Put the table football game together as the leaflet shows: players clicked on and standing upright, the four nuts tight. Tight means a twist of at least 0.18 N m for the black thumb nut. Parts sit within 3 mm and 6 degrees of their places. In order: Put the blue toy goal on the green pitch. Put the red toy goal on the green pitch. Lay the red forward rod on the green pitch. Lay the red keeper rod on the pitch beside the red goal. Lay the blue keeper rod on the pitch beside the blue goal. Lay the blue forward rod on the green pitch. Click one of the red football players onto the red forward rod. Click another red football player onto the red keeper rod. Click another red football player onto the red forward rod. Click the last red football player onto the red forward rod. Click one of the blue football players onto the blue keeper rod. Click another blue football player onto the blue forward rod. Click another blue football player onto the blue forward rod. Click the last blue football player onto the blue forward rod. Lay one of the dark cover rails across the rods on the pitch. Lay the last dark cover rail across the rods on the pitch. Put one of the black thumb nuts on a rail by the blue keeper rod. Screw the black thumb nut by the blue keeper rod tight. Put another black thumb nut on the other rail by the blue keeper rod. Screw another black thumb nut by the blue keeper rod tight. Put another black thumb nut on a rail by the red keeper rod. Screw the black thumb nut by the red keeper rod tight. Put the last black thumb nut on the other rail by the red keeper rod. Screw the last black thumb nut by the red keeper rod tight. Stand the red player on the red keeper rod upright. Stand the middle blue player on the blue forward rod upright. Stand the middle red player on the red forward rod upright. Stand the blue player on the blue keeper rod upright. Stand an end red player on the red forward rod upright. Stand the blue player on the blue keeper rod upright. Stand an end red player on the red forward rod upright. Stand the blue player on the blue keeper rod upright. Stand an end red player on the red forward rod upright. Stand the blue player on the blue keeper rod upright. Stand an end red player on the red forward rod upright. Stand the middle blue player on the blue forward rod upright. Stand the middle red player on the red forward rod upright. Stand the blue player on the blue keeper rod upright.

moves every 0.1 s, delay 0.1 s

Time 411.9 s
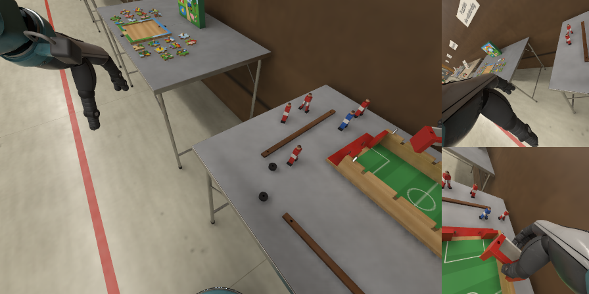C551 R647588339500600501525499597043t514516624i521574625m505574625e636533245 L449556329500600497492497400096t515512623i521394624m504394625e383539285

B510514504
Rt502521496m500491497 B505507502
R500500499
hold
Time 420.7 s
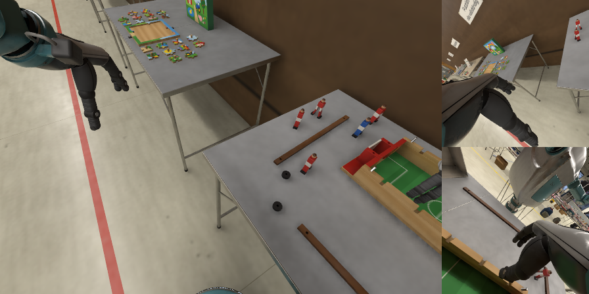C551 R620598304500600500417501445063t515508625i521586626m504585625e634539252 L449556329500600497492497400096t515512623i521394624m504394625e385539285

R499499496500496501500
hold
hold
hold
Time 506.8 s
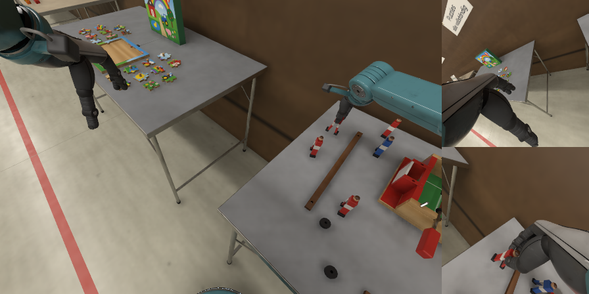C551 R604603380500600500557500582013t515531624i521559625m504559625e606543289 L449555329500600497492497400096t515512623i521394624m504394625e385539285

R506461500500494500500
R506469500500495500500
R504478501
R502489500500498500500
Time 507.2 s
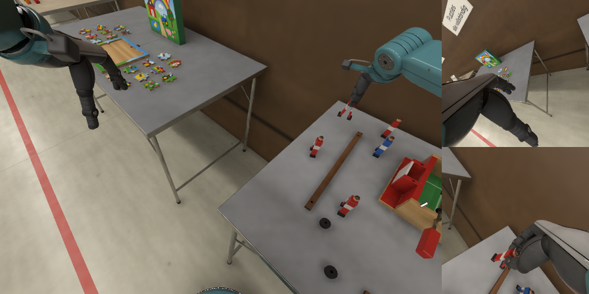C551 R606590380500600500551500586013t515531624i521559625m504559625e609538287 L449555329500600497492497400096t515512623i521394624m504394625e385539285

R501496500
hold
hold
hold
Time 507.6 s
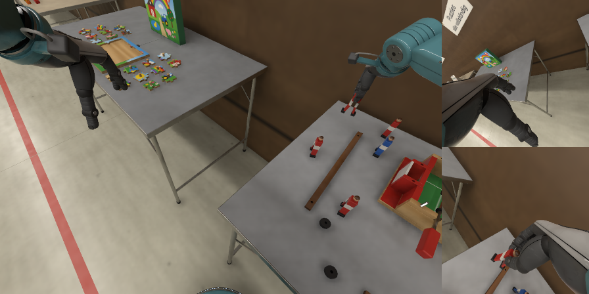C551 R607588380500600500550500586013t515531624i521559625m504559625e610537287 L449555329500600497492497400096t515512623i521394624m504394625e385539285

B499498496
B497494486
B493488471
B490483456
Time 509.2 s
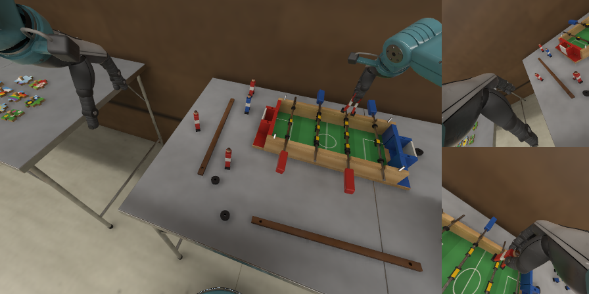C551 R607588380500600500550500586013t515531624i521559625m504559625e610537287 L449555329500600497492497400096t515512623i521394624m504394625e385539285

hold
hold
hold
hold
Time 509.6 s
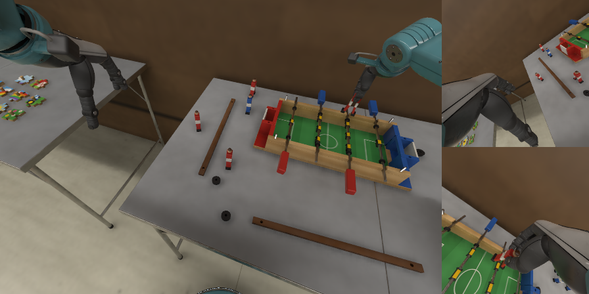C551 R607588380500600500550500586013t515531624i521559625m504559625e609537287 L449555329500600497492497400096t515512623i521394624m504394625e385539285

R504506500500497500500
R509513500500493500500
R512518500500491500500
R513519500500491500500
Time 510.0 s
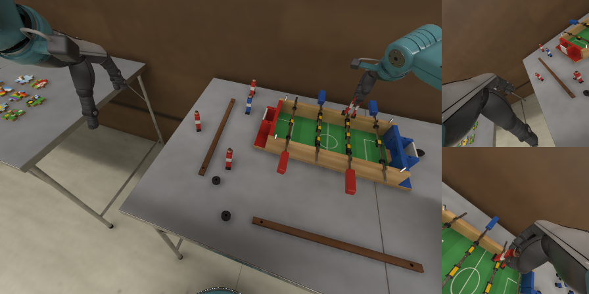C551 R610593380500600500543500590013t515531624i521559625m504559625e611540286 L449555329500600497492497400096t515512623i521394624m504394625e385539285

R511517499500492500500
R508513499500494500500
R505506500501496500500
hold
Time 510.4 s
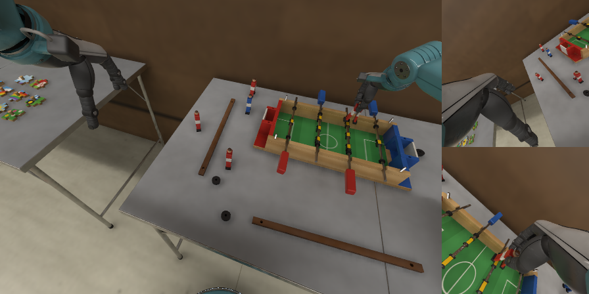C551 R613598380500600500535500594013t515531624i521559625m504559625e612543284 L449555329500600497492497400096t515512623i521394624m504394625e385539285

R500500500
hold
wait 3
R499500500
hold
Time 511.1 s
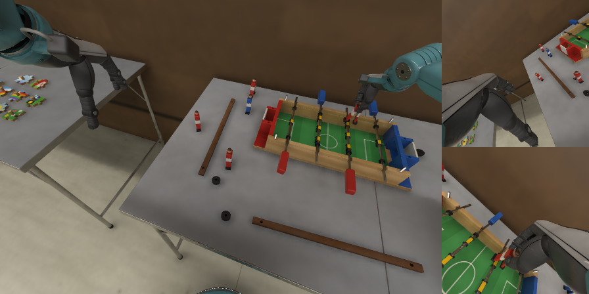C551 R613598380500600500534499594013t515531624i521559625m504559625e612543284 L449555329500600497492497400096t515512623i521394624m504394625e385539285

R499501500
hold
hold
hold
R500502501498500501500
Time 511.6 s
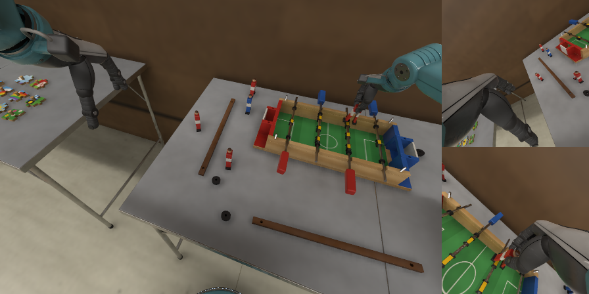C551 R613598380500600500534499594013t515531624i521559625m504559625e612543284 L449555329500600497492497400096t515512623i521394624m504394625e385539285

R500506501497499501500
R500512501
R501516500
R501515500
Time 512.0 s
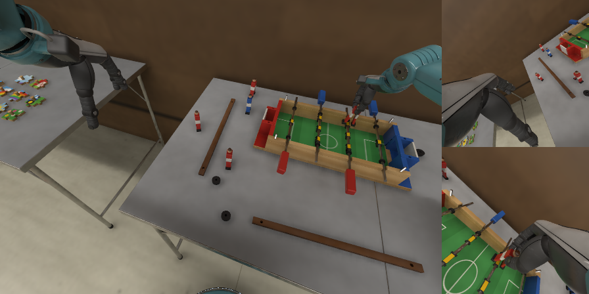C551 R613602380499600498533502594013t515531624i521559625m504559625e609545286 L449555329500600497492497400096t515512623i521394624m504394625e385539285

R500513500
R500510500
R500507500
R500504501
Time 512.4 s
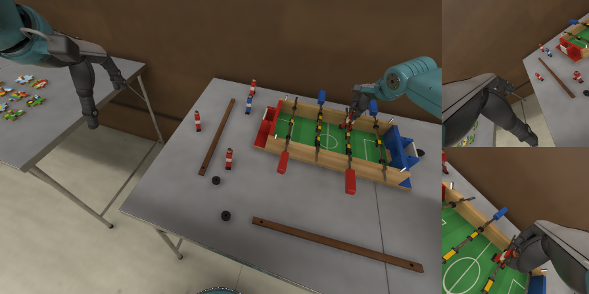C551 R613607380500600498533502594013t515531624i521559625m504559625e608547286 L449555329500600497492497400096t515512623i521394624m504394625e385539285

R500502502
R501502502
hold
R500500501
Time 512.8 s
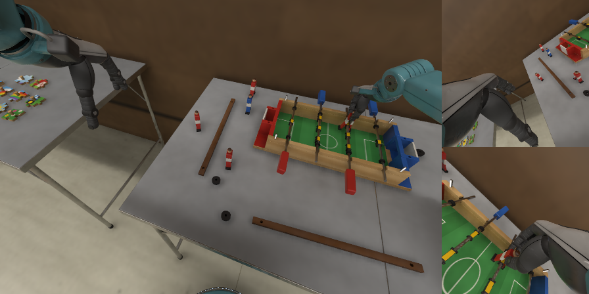C551 R613608381499600498533502594013t515531624i521559625m504559625e607548287 L449555329500600497492497400096t515512623i521394624m504394625e385539285

R500500501
R500500500
R500501498
R500502498
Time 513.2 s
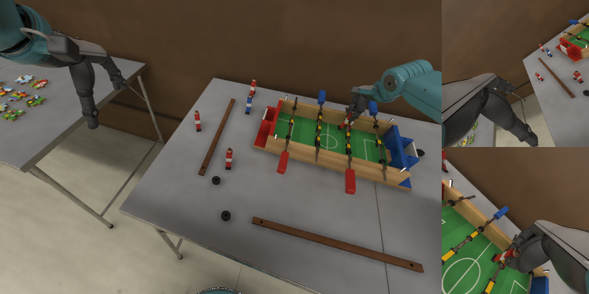C551 R613608381499600498533502594013t515531624i521559625m504559625e607548287 L449555329500600497492497400096t515512623i521394624m504394625e385539285

R500504499
R499505500
R499506500
R500506500
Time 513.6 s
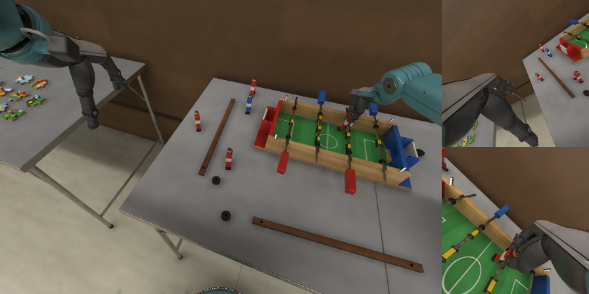C551 R613610380500600498533502594013t515531624i521559625m504559625e607549287 L449555329500600497492497400096t515512623i521394624m504394625e385539285

R500506499
hold
hold
hold
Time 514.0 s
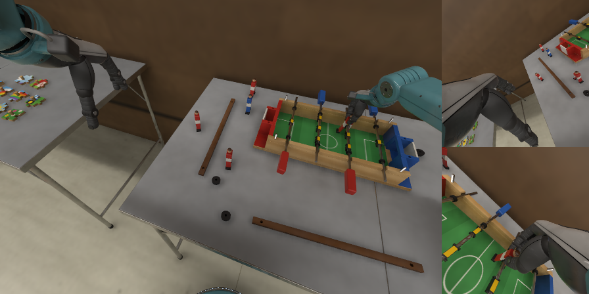C551 R613612380500600498533502594013t515531624i521559625m504559625e607549287 L449555329500600497492497400096t515512623i521394624m504394625e385539285

R500500500
Rt500517495i500488496
R500502500t501522492i500485494m500493497
R500504500t501523492m500492497
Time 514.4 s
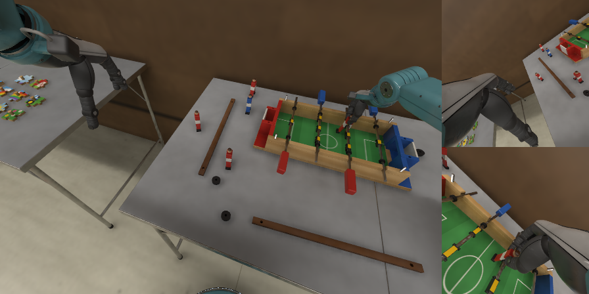C551 R613612380500600498533502594013t515531624i522558625m504559625e607549287 L449555329500600497492497400096t515512623i521394624m504394625e385539285

R500507500t502524491i498484493m500491496
R500510499500500499500i498485494
R500514499
R501517499m501492497
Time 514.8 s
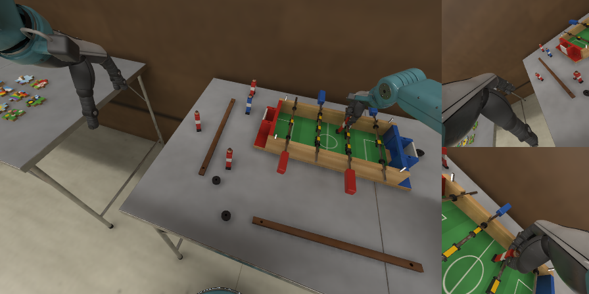C551 R613613381500600499534501594012t514531624i521558625m503558625e607550287 L449555329500600497492497400096t515512623i521394624m504394625e385539285

R501517499t503524492i499484494m501491497
R501515498
R501510498
R502505498
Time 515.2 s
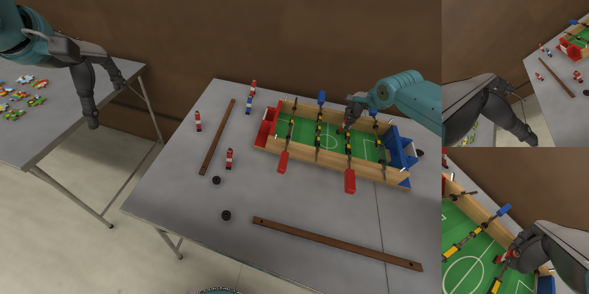C551 R613613381500600499534501594012t514530624i521557625m504558625e606550288 L449555329500600497492497400096t515512623i521394624m504394625e385539285

R501502498
R501500498
hold
hold
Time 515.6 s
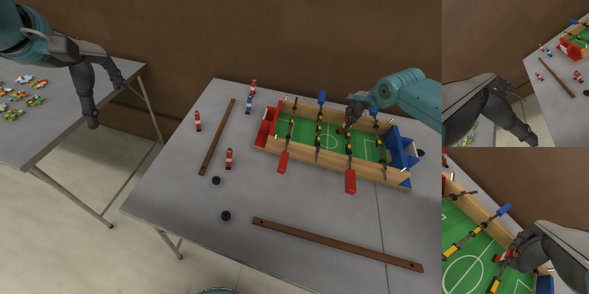C551 R613613380500600498534502594013t515531624i521558625m504559625e607550287 L449555329500600497492497400096t515512623i521394624m504394625e385539285

hold
R500501500t501513496i499492497m500495498
Rt500499500i500499500m500499500
Ri500501500m500501500
Rt500499500i500502500m500502500
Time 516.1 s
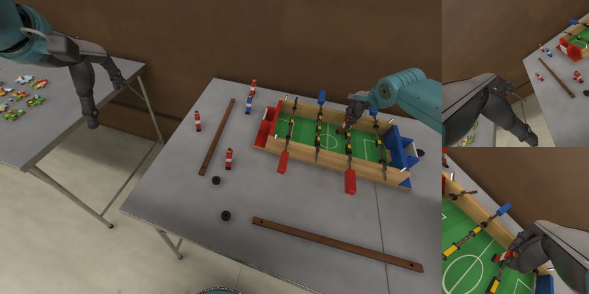C551 R613613380500600498534502594016t514528624i521559626m504560626e607550287 L449555329500600497492497400096t515512623i521394624m504394625e385539285

Rt500499500i500502500m500502500
Rt500498500i500503500m500503500
R500500500t500492500i500510500m500509500
Ri500510500m500510500
Rt501496500
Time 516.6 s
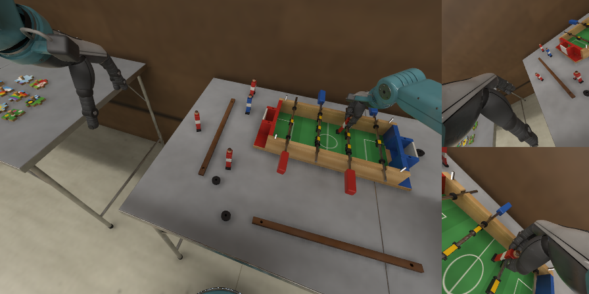C551 R613613380500600498534502594031t514522624i521568626m504568626e607550287 L449555329500600497492497400096t515512623i521394624m504394625e385539285

Rt501500500
hold
hold
hold
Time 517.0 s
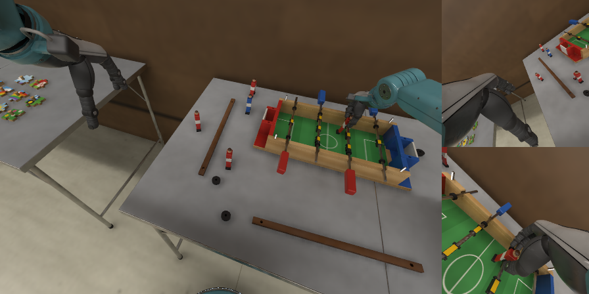C551 R613613380500600498534502594034t515522624i521571626m504571626e607550287 L449555329500600497492497400096t515512623i521394624m504394625e385539285

hold
R500492500e503493499
R500479500e507486498
R495471496500494500500
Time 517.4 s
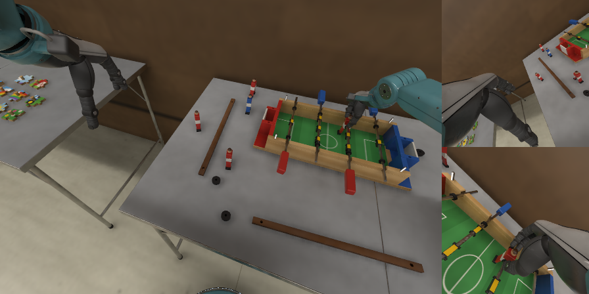C551 R613609380501600498534502594034t515522624i521571626m504571626e608547286 L449555329500600497492497400096t515512623i521394624m504394625e385539285

R485472490500484501500
R477479484500475501500
R472489481501470500500
R470498479501468500500
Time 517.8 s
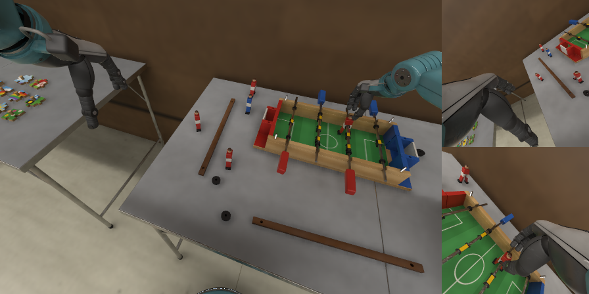C551 R606600375501600499508501600034t515522624i521571626m504571626e617544279 L449555329500600497492497400096t515512623i521394624m504394625e385539285

R470501479500467501500
R470501479499466501500
R469502479500466501500
R469502478500467501500e502503497
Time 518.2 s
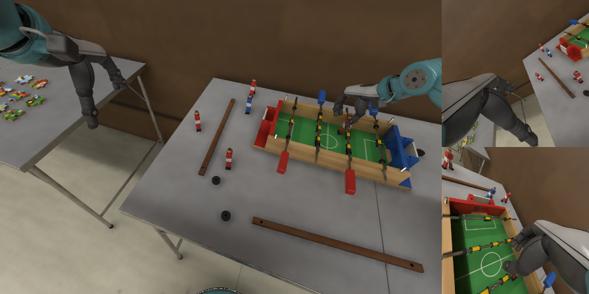C551 R594600366501600500461501592034t515522624i521571626m504571626e620546275 L449555329500600497492497400096t515512623i521394624m504394625e385539285

R469502478500467501500e499503500
R471501481500469501500e496504503
R474501483499472501500
R479501486499478501500
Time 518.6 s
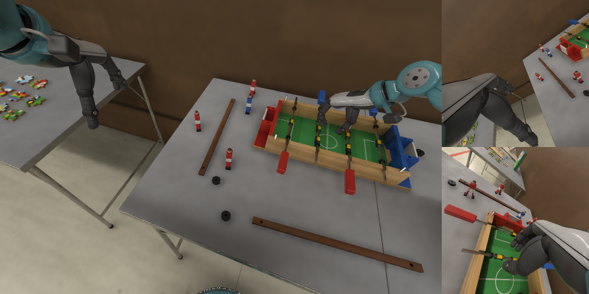C551 R580601357500600500421500562034t515522624i521571626m504571626e619548276 L449555329500600497492497400096t515512623i521394624m504394625e385539285

R485501490500484501500
R491501493500490500500
hold
hold
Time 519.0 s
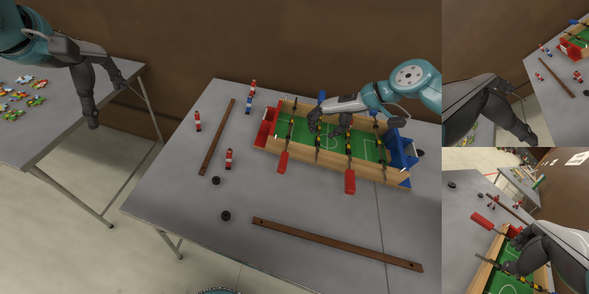C551 R576601354500600500412500548034t515522624i521571626m504571626e618549277 L449555329500600497492497400096t515512623i521394624m504394625e385539285

hold
hold
B500500501
B501499507
R499500500 B503498518
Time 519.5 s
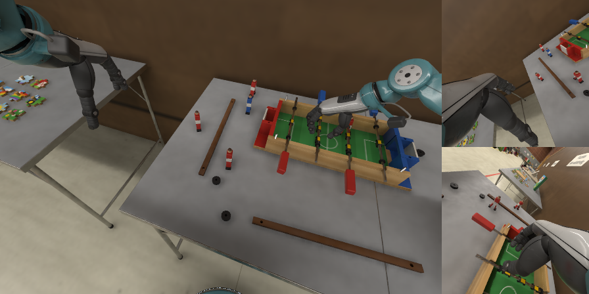C551 R576601354500600500412500548034t515522624i521571626m504571626e618549276 L449555329500600497492497400096t515512623i521394624m504394625e385539286

B506497530
B509495542
B510493552
B511493561
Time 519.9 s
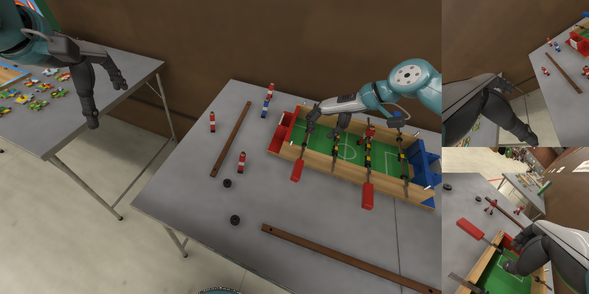C551 R576601354500600500412500548034t515522624i521571626m504571626e618549277 L449555329500600497492497400096t515512623i521394624m504394625e385539285

B513492567
B514492571
B514492574
B514492574
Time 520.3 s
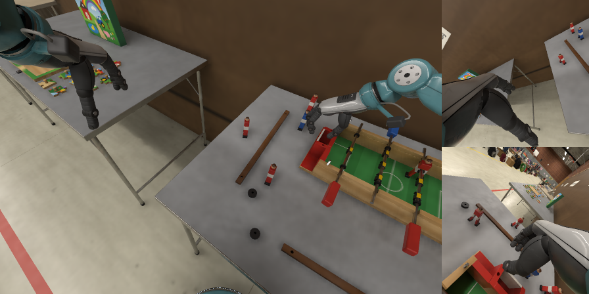C551 R576601354500600500412500548034t515522624i521571626m504571626e618549277 L449555329500600497492497400096t515512623i521394624m504394625e384539285

B514492571
B513492566
B511493560
B510494551
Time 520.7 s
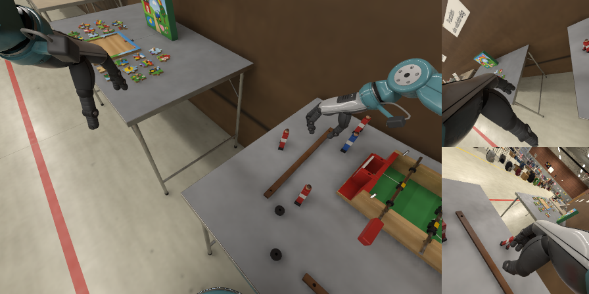C551 R576601354500600500412500548034t515522624i521571626m504571626e619549274 L449555329500600497492497400096t515512623i521394624m504394625e386539286

B508495541
B506496530
B503498518
hold
